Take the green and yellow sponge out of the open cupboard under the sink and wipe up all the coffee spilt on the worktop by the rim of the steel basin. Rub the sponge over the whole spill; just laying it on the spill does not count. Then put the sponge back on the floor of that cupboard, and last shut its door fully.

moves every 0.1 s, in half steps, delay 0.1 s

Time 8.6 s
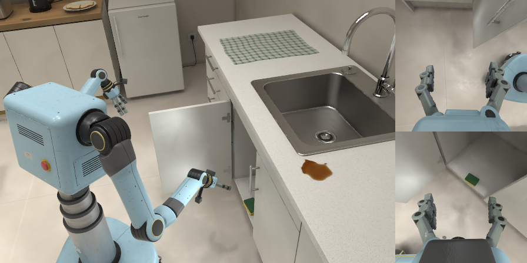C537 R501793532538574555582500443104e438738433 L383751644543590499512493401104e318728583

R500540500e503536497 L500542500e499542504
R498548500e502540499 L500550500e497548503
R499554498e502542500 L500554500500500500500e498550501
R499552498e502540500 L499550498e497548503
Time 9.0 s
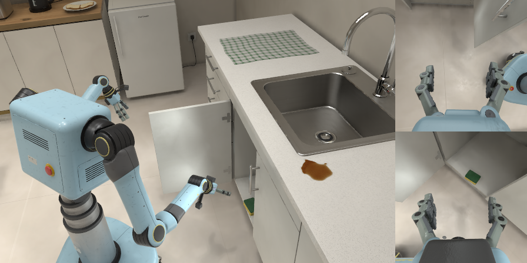C537 R501802531538574555582500443104e438746433 L383761644543590499512493401104e317738583

R500546500e504540499 L498544500e497546505
R500540500e506538499 L500542500500500500500e499546506
R500542500e506538499 L500544500e499546506
R500540500e507538498 L500542498e497546505
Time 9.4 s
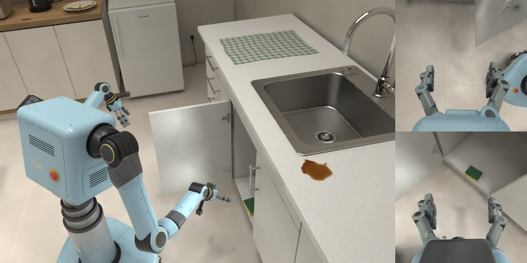C537 R501813531538574555582500443104e439755433 L383772644543590499512493401104e317748584

R498542500e507538498 L499542498e497546505
R498544500e504538499 L498544500e497546505
R500542500500500500500e506538499 L500542500e496544507
R500540500e507536498 L500540500498500500500e498544508
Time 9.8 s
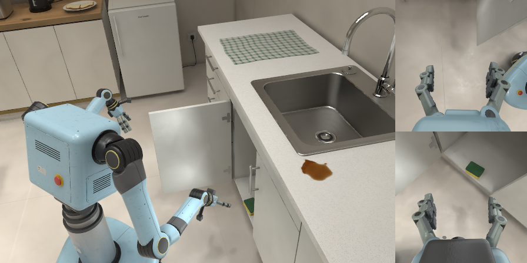C537 R501821531538574555582500443104e440763432 L383780644543590499512493401104e316758585

R500542500e507536498 L500542500e496544507
R498542500e507536498 L500542500e497546505
R500540500e507536498 L500540500e495546505
R500538500500500500500e509536498 L498538500e494544507
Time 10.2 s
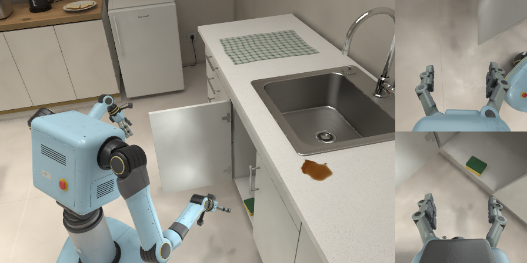C537 R501831531538574555582500443104e441771432 L383790644543590498512492401104e315768587

R500540500e509536498 L498540500e494544507
R500540500e507536498 L500540500e494546507
R500540502e507536498 L500540500e494546507
R501538502e509536498 L500538500502500500500e494544507
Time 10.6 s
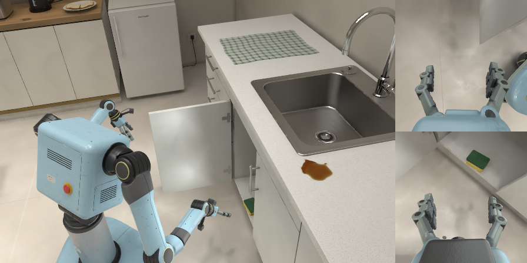C537 R501840531538574555582500443104e443779432 L383798644543590498512492401104e313777588

R501532502e511532497 L500530500e493542511
R501522502e512526493 L502520500e493534513
R501510502502500499500e508516494 L502510500500500498500e496520509
hold
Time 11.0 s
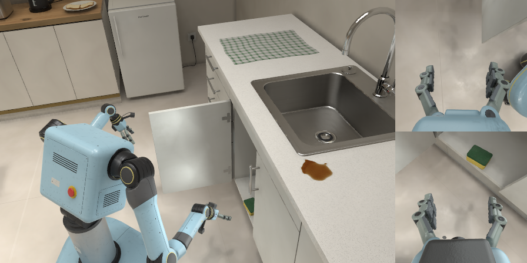C537 R502843532538574556582500443104e445784431 L383802644543590499512493401104e312784590

L500498500
hold
hold
hold
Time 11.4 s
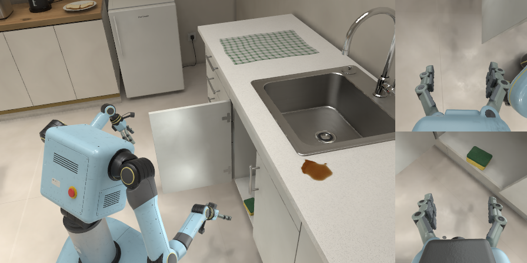C537 R502843532538573556582500443104e445784431 L383802644543590499512493401104e312784590

R516508510500508500500
R536516521501520502500
R555524534503530503500
R568530543504536501500
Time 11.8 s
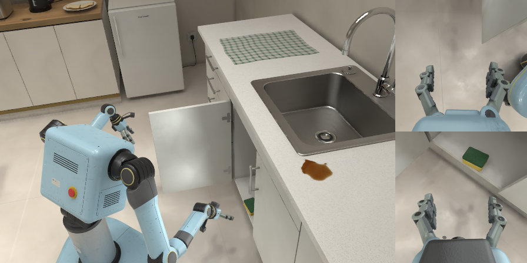C537 R510847537546573550572502431104e444789439 L383802644543590499512493401104e312784590

R572532551504538501500
R573532555503538503500
R572530559501538502500
R570528560501540502500
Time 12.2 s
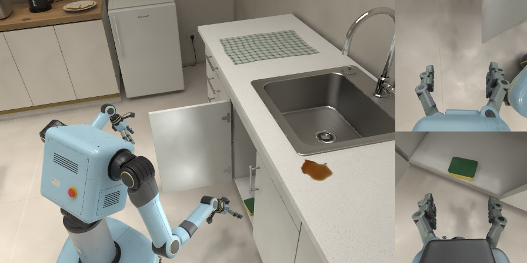C537 R524854548555573539554505416104e447796462 L383802644543590499512493401104e312784590

R566524559503540503500
R561520554505538503500
R550514539503532503500
R537510524501524502500
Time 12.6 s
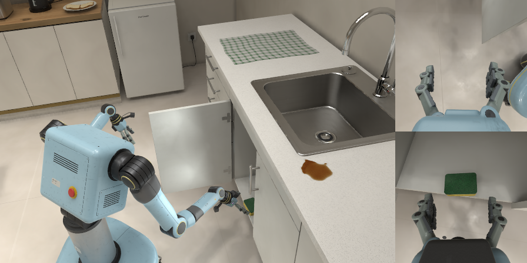C537 R538859560563574524528508404104e453795485 L383802644543590499512493401104e312784590

R520506511502514500500
hold
R499500498500500500500
hold
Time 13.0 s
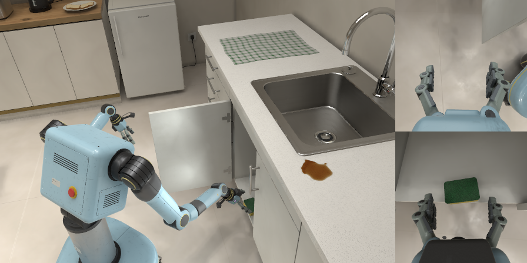C537 R539860561563574522524509403104e455794489 L383802644543590499512493401104e312784590

hold
R508508502500494500500
R517518504500490500500
R523524506500490500500
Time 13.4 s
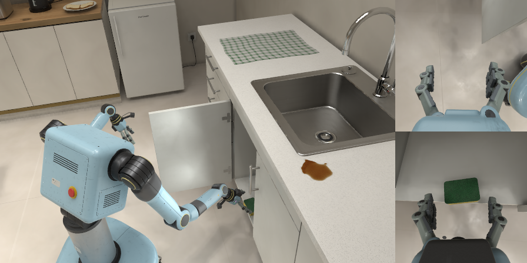C537 R541862561562574524527509404104e456793490 L383802644543590499512493401104e312784590

R525526508500490500500
R525528508
R525526508
R519522507
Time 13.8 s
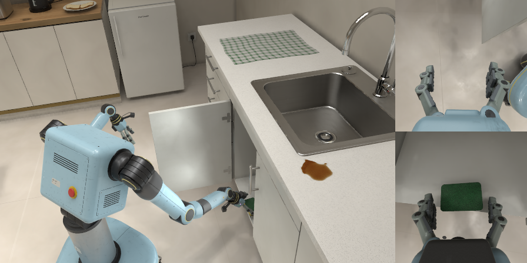C537 R547868563561574527532509405104e462790496 L383802644543590499512493401104e312784590

R513516505
R507508504
hold
hold
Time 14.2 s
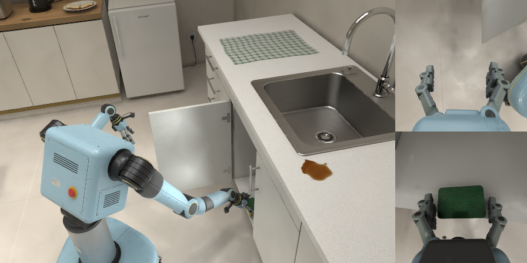C537 R548870564561574527532509405104e465787499 L383802644543590499512493401104e312784590

R498498500500500500466
hold
hold
hold
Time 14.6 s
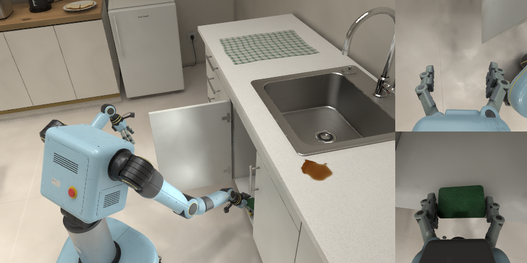C537 R548870564561574527532509405085e464788499 L383802644543590499512493401104e312784590

hold
hold
hold
hold
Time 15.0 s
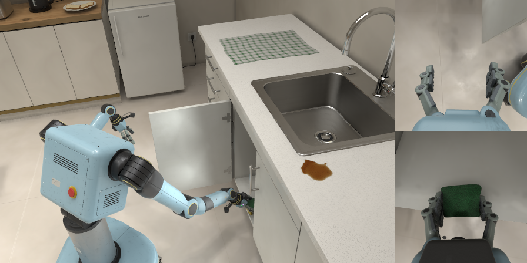C537 R548870564561574527532509406072e464788499 L383802644543590499512493401104e312784590

R499486498
R493470494
R476452488
R458442477499502498500
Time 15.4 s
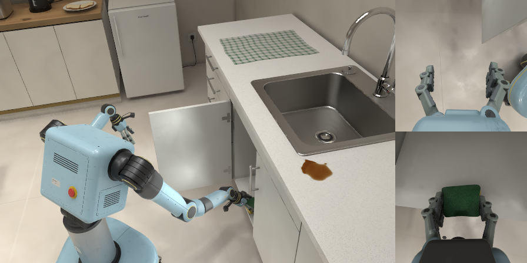C537 R544862562561574527531508405072e461791493 L383802644543590499512493401104e312784590

R449438463493506494500
R448436450490510491500
R448436442492516490500
R452436437494520490500
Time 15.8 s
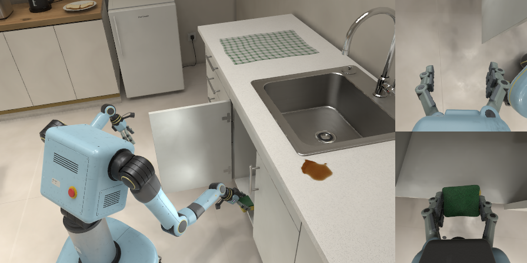C537 R533849551567572517523502403072e450796479 L383802644543590499512493401104e312784590

R452436437498522491500
R452436437501524494500
R452436437505524495500
R451436439507524498500
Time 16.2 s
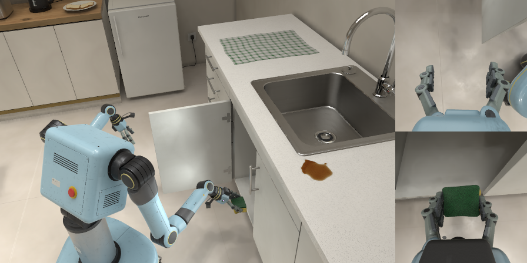C537 R523835538572569508508503400072e440798468 L383802644543590499512493401104e312784590

R449436438508522500500
R449436438508522500500
R449438438506522501500
R451440441503520505500
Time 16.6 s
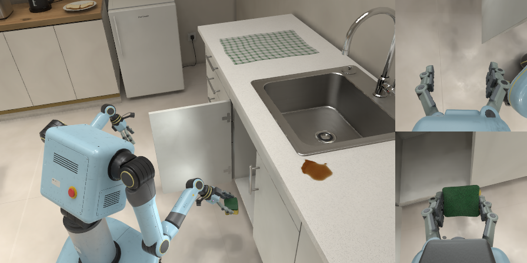C537 R513823526572569502494508401072e433797458 L383802644543590499512493401104e312784590

R459448449501516504500
R471462460499512504500
R485480478
hold
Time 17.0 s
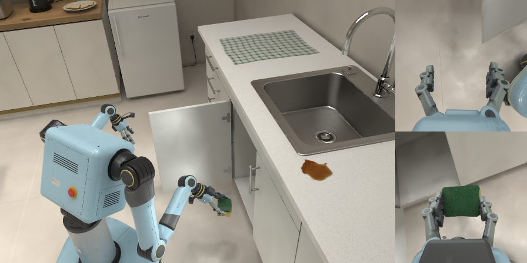C537 R507815518570572496486508401072e430796453 L383802644543590499512493401104e312784590

hold
R500500500500502500500
hold
R500494500 L500494500
